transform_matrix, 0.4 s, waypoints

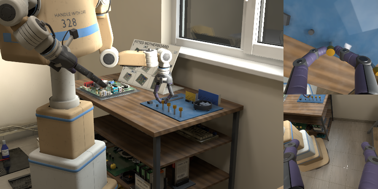R 324 -312 369, 19 74 -65, 93 -35 -12, 126, tips 0 -74 146, 0 74 147. L 285 444 53, 0 0 -100, 100 0 0, 12, tips 0 14 145, 0 -14 146. Base. Camera 921 -1224 651, -39 87 -30, 91 41 -1
right matrix: 0.313 0.930 0.192 0.324 0.580 -0.347 0.737 -0.312 0.752 -0.120 -0.648 0.369; gripper: 0.126; thumb: 0.000 -0.074 0.146; index: 0.000 0.074 0.147
left matrix: 0.004 1.000 0.001 0.285 1.000 -0.004 -0.002 0.444 -0.002 0.001 -1.000 0.053; gripper: 0.012; thumb: 0.000 0.014 0.145; index: 0.000 -0.014 0.146
base: 0.000 0.000 0.000

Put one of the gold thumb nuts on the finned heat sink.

right matrix: 0.312 0.930 0.193 0.324 0.581 -0.348 0.736 -0.312 0.751 -0.118 -0.649 0.369
left matrix: 0.004 1.000 0.001 0.284 1.000 -0.004 -0.002 0.444 -0.002 0.001 -1.000 0.069; gripper: 0.000; thumb: 0.000 0.008 0.143; index: 0.000 -0.005 0.143
